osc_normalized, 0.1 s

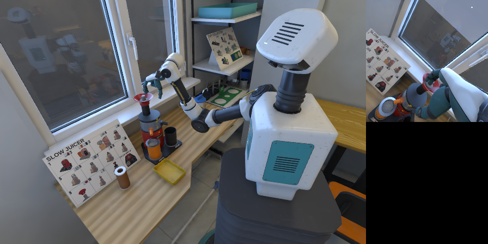R 543 -345 444, 17 -4 -98, 95 -25 17, 70, tips 15 4 124, 23 89 126, 7 89 125, -10 41 66, -21 39 60. Base. Camera 150 491 884, 22 -79 -57, -97 -24 -5

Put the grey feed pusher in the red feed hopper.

done
